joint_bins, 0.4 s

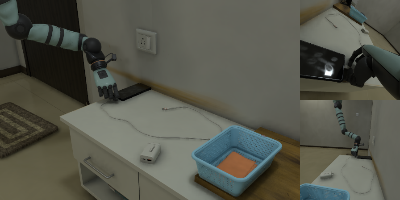R joints 17 11 65 70 -48 27, 313 -301 -1, 6 -6 -100, -31 -95 3, 0, tips 15 36 108, 21 54 110, 5 45 63, -12 43 56, -28 40 51. Torso joints 9. Base. Camera -383 -1260 568, 62 65 -44, 72 -70 -2

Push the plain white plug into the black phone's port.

127 129 127 129 128 128 0 128 128 128 128 128 128 128 128 128 128 128 128 128 128 128 128 128 128 128
